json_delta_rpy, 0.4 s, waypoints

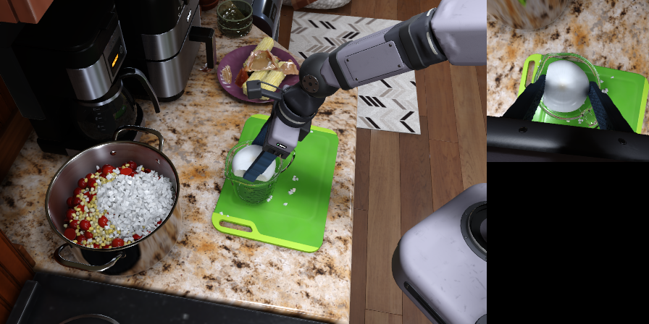R 459 227 127, 28 25 -93, 68 -73 1, 73. Camera -17 589 910, 49 -35 -80, -57 -82 0

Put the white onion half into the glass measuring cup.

{"arm": {"position": {"x": -0.2, "y": 0.0, "z": -17.1}, "grip": 0.65}}
